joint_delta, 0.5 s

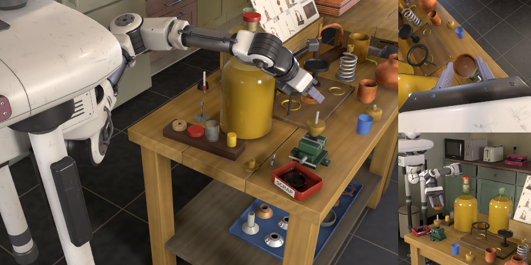R joints -38 104 83 112 -65 -68 117, 815 -200 215, 68 -22 -70, -32 -95 -1, 52. Torso joints 483. Base. Camera -134 -722 802, 59 58 -56, 70 -72 -1

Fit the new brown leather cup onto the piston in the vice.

R531473532471536520503499 B500500500
